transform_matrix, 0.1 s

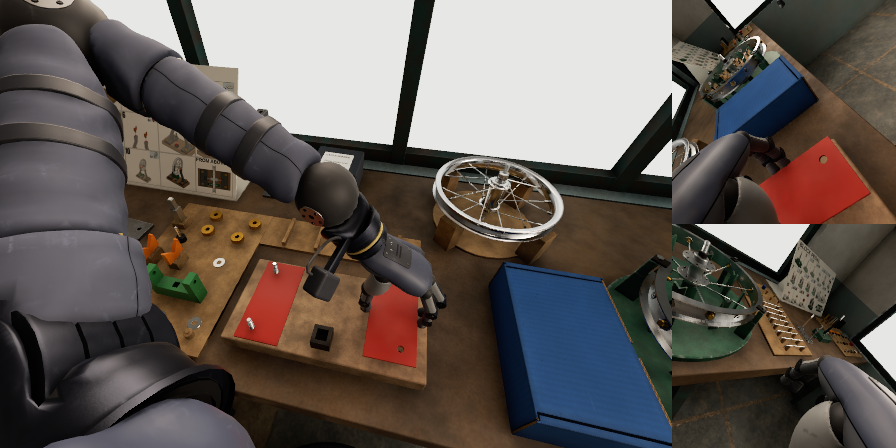R 304 -520 111, 19 -8 -98, 89 -41 21, 85, tips 15 -3 124, 23 97 125, 6 97 125, -10 40 66, -22 39 59. L 350 93 82, 0 -2 -100, -36 93 -2, 68, tips 15 -3 125, 24 -85 125, 6 -86 125, -10 -42 56, -22 -42 51. Base. Head 34 45. Camera 117 45 492, 58 39 -71, 56 -83 0
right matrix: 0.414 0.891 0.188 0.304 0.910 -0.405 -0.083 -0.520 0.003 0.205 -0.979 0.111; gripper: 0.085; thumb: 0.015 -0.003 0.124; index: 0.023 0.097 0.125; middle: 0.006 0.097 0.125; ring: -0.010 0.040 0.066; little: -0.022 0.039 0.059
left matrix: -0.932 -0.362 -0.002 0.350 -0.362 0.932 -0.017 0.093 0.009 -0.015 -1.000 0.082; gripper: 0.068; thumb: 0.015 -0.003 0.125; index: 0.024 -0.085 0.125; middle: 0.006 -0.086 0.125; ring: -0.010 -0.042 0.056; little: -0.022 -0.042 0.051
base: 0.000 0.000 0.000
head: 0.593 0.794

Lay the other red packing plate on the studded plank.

right matrix: 0.414 0.891 0.188 0.304 0.910 -0.405 -0.083 -0.520 0.002 0.205 -0.979 0.111; ring: -0.010 0.040 0.065; little: -0.021 0.039 0.059
left matrix: -0.932 -0.364 -0.003 0.351 -0.363 0.931 -0.018 0.094 0.009 -0.016 -1.000 0.079; gripper: 0.053; thumb: 0.015 -0.011 0.125; index: 0.024 -0.080 0.125; middle: 0.006 -0.082 0.125; little: -0.021 -0.042 0.051
